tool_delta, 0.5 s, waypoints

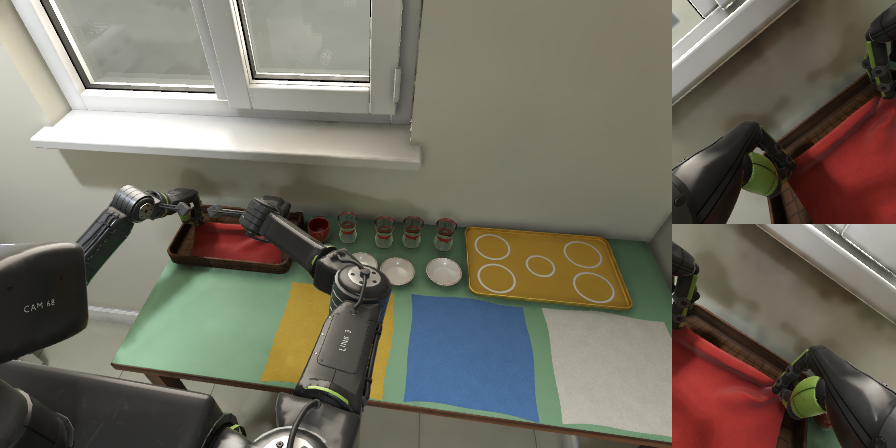R -210 755 738, -11 98 18, 11 -16 98, 0, tips 12 46 120, 22 44 123, 6 58 123, -10 43 56, -22 41 51. L -399 755 771, 11 98 13, -26 16 -95, 0, tips 14 -41 122, 23 -44 123, 5 -50 122, -10 -43 56, -22 -42 51. Base. Camera 819, -3 71 70, 100 5 0

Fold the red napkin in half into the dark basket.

R495520525499500500500t505516492i496488494m500493496r500500500l500500500 L496481526500500500500t505479490i496511494m500507496r499500500l501500501 B500500500
